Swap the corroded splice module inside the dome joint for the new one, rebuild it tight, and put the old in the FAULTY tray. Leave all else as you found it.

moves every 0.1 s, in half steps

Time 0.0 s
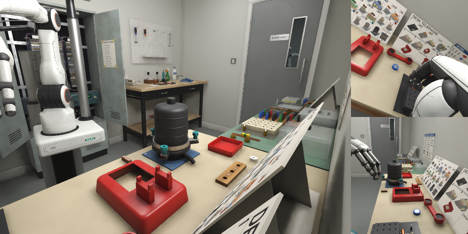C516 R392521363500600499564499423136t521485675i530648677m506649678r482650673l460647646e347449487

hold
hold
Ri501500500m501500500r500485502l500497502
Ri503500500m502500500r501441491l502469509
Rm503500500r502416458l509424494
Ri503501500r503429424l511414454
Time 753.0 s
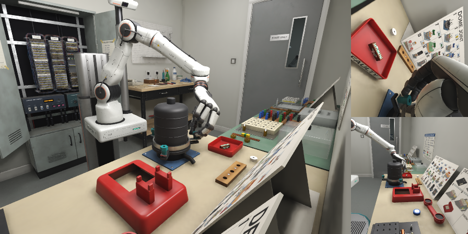C516 R522565426451582471551500414016t521548676i534585678m509585677r486557590l470557581e442460499

R506496489499582502500i497484494r500500496l501501497
R504496488497580501500t504530489r500500496l501501497
R501494489496574503500r500501496l500501497
R500494491498572504500t505529489i497485495
R499496493499554502500t502514496i499493498m500493498r500500499l500500499
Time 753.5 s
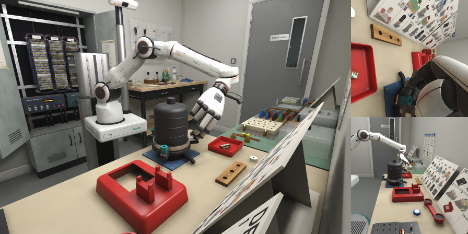C516 R522565426444582510483500401016t520548676i534585678m509585677r486558585l470558576e464480489

R499496497500524500500t500499500i500499500m500499500r500499502l501499502
Rt501499500i500501500m500500499
Rt501499500i500502500m500501499
R496496503499482502500t501499499i499502499m500501499
R497496505500454500500t501497500i499503500m500502500
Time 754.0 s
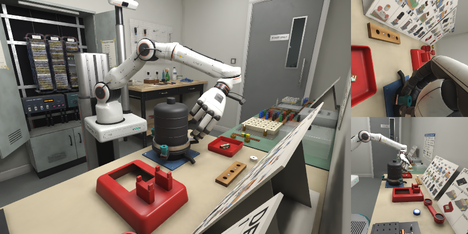C516 R522565426443582507488500401022t520545676i534588678m509588677r486557587l470557578e466482488

R497496510500434500500t501495500i500504500m500504500r500500503l500500502
R494496511501426498500l500498503
R492496511501420498500t500498500i500502500r500500503l500498504
R492496511500416496500t500502500i500498500m500499500r499501505l500499505
R490498510500418496500t500505500i500495500m500496500
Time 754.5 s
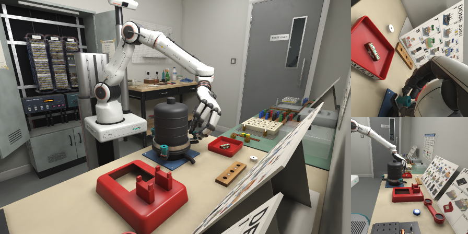C516 R522565426452581467556500417028t521542676i534591678m509591677r486557592l469555584e446462498

R488498509502420496500
R486498508502426496500t500504500i500495500m500496500
R490498506502454496500t500503500i500499500m500496500
Rt500500501m500496500
Rt501504499i499494498m500498499r500500499l501500499
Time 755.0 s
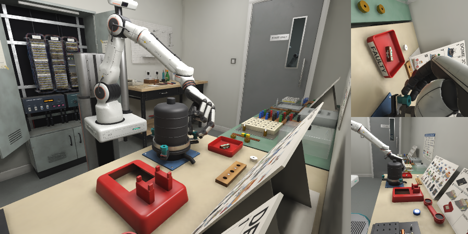C516 R521565426470582450586500449021t521545677i534588679m509586678r486557594l469555585e428453502

R497498501501506498500t502514495i498490497m500495497r500500496l501501496
R501498498501534498500t503523492i498487496m499491496
R506498494500564500500t503526491i497485495m499488495r500500496l501501496
R508496493499578502500t504528490i497483495m499488495r500500496l501501496
R508494493499580502500i497485495r500501496
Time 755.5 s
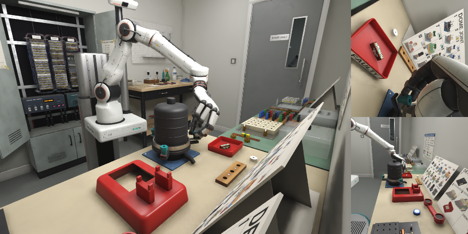C516 R521565426452582470553500415014t518548676i534585678m508584676r486557588l470557579e441459499

R507494492497582501500t507529489i497485495m500488495r500501496l500501497
R505494491497580501500r500501496l500501497
R503492490499576502500
R502492492499574502500t509530489r500501496l500501497
R501494494499558502500t506517495i498493498m499493498r500500499l500500499
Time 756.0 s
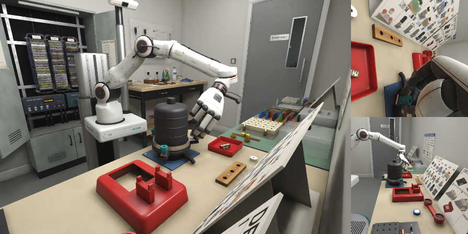C516 R522566425444582508486500401014t516548676i534583677m509585677r486559582l469559575e463479490

R501494498499530502500t501502500i500499500m500499500r500500501l500500501
Rt502499500i500502500m500500499
Rt502498500i500502500m500501499r500500502
R499494502500488500500t502498500i499502500m500500499
R498494504500460500500t501497500i500502500m500500499
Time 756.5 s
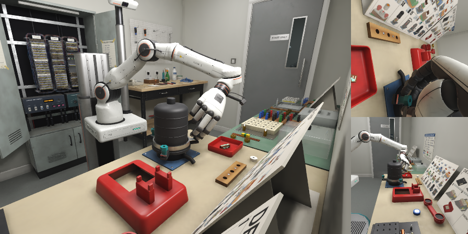C516 R522565426443582508486500401021t517545676i535587678m509588677r486558584l469558576e466483488

R498494508500438500500t502495500i499505500m500503500r500500503l501498503
R496496512500426500500t503495500m500504500l501497504
R492496511499422497500t503497501m500503501l501498505
R492496511500418496500t503500501i500499500r500499507l501499506
R490498510502418496500t501505501i500495500m500496501
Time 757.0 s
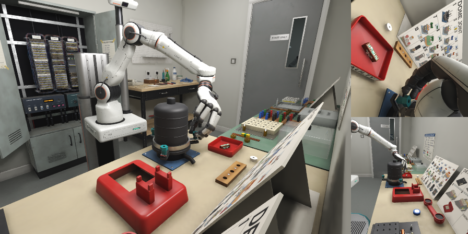C516 R522565426448581473546500411030t520541677i534591678m509592678r486558589l470556582e447463498

R488498509502418496500t501506500l500500503
R486498508502422496500t500506500i500495500m500495500
R489498508502446496500t500501500i500494500m500494500
R494500503502478496500i500499500m500494500
Rt500504499i499496499m500498499
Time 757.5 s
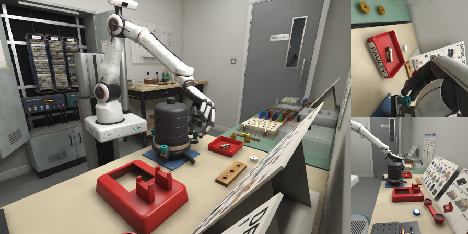C516 R522565426471582450586500449020t521545677i534587679m509585679r486557594l470555585e428453502

R495500502t502518495i498491497m499494497r500501497l501500497
Rt503529490i497485495m499490494r500500496
Rt504533488i497482494m499486493r500500496l501501496
R497498501500502500500t504531488i497482493r500500496l501501496
R502496496500526500500i497482493m500485493r500500496
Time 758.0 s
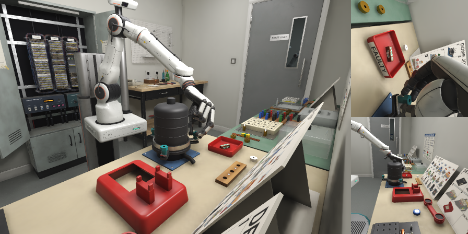C516 R521565426470582451586500449015t521549676i535586679m508585678r486557589l470556580e428453502

R506496494500558500500t503526491i497484495m500487495r499500496l501501497
R508496493500576500500t504525491i496486495m499489495r499501496l500501497
R507494492497580501500t506529489i496486495m499487494r500501496l500501497
R507494492496582503500t509532488i496485495m499485494r500501496l500501497
R507492495499572502500t506519494i498491497m500492497r500500499l500500499
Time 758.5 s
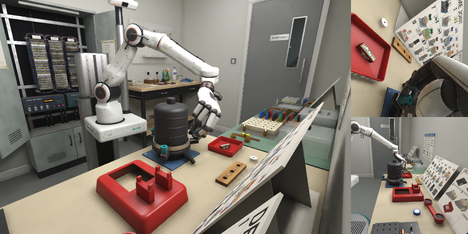C516 R521566426446582483530500405012t514549676i534582677m509583677r486558582l470558575e450465497

R505490498499538502500t503502500i500499500m500500501r500500502l500500501
R502490501499512502500t504499500i500502500m500502500
Rt503498500i500503500m500502500l501500502
Rt501497500i499502500m500501499
Rt500497500i499502500m500501499
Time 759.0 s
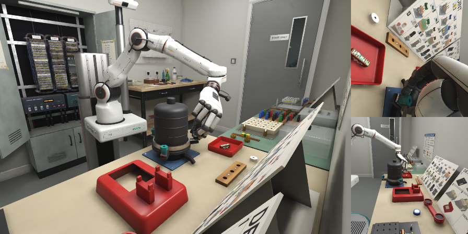C516 R522565426444582489520501402021t517546676i535588678m509588678r486558585l470558577e456470495

Rt501494500i499505499m500505499r499499503l500499502
Rt503495500i499505499m500506499r500499505l500498504
Rt504497500i499505499m500505500r500500506l500498505
Ri500501501m500500501r500501505l501498504
Rr500500503l501500503
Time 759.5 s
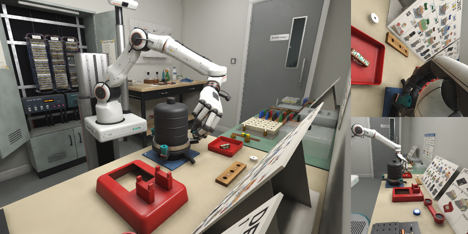C516 R522565426444582489520500402031t520541676i534593678m509594678r486557592l470555583e456470495

Rr500500502
Rt501500501i500499500l500500501
Rl500500501
Rr500500501
hold
hold
R496498500
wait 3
R498476499
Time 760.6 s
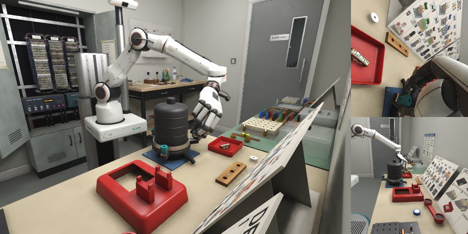C516 R522565426444582489520500402030t521541677i534592678m509592678r486557594l470555585e456470495

R500454500t500498500i500502500m500502500
R509434505t500492500i500507500m500507500
R522422510t500490500i500510500m500510500
R544408515
R559402521
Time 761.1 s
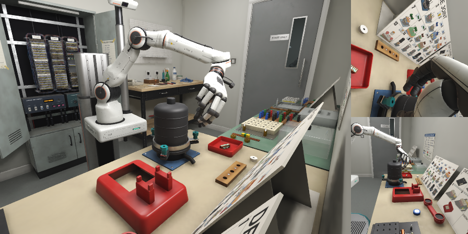C516 R527547428444582489520500402048t521532677i534601678m509602678r486557594l470555585e455469496

R563412523
R553428520
R527462510
hold
hold
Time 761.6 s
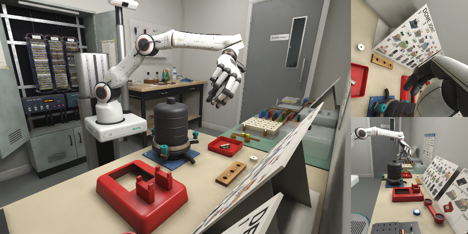C516 R538532432444582489520500402050t521531677i534602678m509603678r486557594l470555585e463476496

hold
R497498501
hold
hold
hold
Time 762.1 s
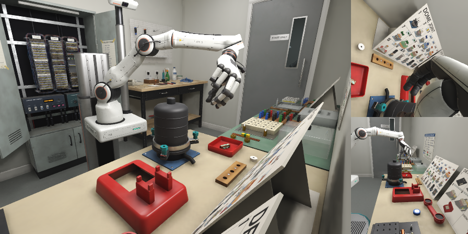C516 R538532432444582489520500402050t521531677i534602678m509603678r486557594l470555585e463476496

hold
hold
hold
hold
hold
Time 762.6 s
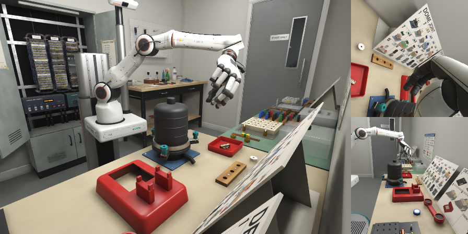C516 R538532432444582489520500402050t521531677i534602678m509603678r486557594l470555585e463476496

done
